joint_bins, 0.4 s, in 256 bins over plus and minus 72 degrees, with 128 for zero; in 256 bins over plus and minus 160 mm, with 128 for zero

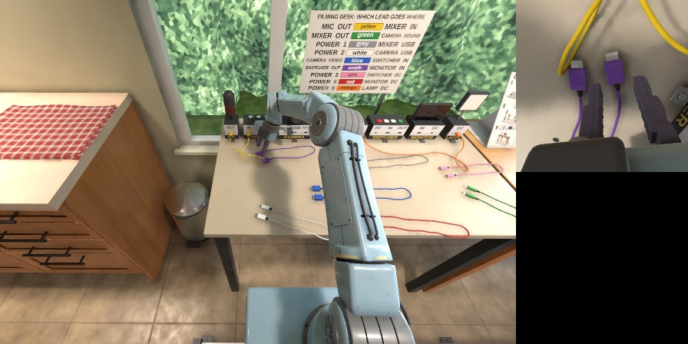R joints 2 64 27 58 -29 81 -132, 691 163 845, -19 27 -94, 84 55 -1, 30. Torso joints 484. Base. Head 0 49. Camera 18 185 1469, 66 0 -75, 0 -100 0

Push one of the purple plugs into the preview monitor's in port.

127 132 128 127 128 124 129 110 128 128 128 128 128 128
